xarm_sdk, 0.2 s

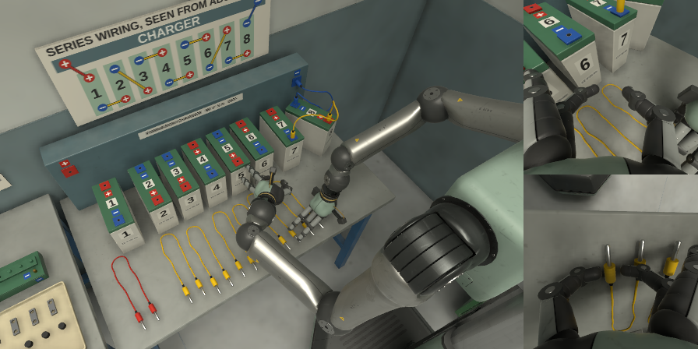R 426 110 743, -2 18 -98, -12 98 18, 24, tips 0 -21 128, 23 103 129, 0 20 130, -23 102 129. L 567 198 882, 60 -61 -52, -73 -68 -6, 33, tips 0 26 144, 23 -98 134, 0 -25 146, -23 -102 129. Base. Camera 4 614 1918, 48 -31 -82, -51 -86 2
right.set_servo_cartesian([426.1, 110.1, 743.3, 169.4, 0.2, -173.1])
right.set_gripper_position(161)
right.move_thumb(0.0, -21.2, 127.9)
right.move_index(23.0, 102.7, 128.9)
right.move_middle(0.0, 20.3, 130.5)
right.move_ring(-23.0, 102.3, 129.4)
left.set_servo_cartesian([567.1, 197.9, 881.6, -173.3, -58.2, -53.1])
left.set_gripper_position(225)
left.move_thumb(0.0, 26.2, 144.3)
left.move_index(23.0, -97.6, 133.5)
left.move_middle(0.0, -24.9, 146.3)
left.move_ring(-23.0, -102.1, 129.4)
base.move(0.0, 0.0, 0.0)

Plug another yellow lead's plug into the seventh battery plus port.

right.set_servo_cartesian([426.2, 109.7, 742.2, 169.4, 0.5, -173.1])
right.set_gripper_position(172)
right.move_thumb(0.0, -23.2, 129.8)
right.move_index(23.0, 103.1, 128.4)
right.move_middle(0.0, 20.5, 130.6)
right.move_ring(-23.0, 102.2, 129.4)
left.set_servo_cartesian([567.7, 198.2, 881.3, -173.4, -58.2, -53.0])
left.set_gripper_position(226)
left.move_thumb(0.0, 26.3, 144.2)
left.move_index(23.0, -102.3, 128.8)
left.move_middle(0.0, -24.5, 146.3)
left.move_ring(-23.0, -102.4, 129.2)
base.move(-0.1, 0.0, 0.0)
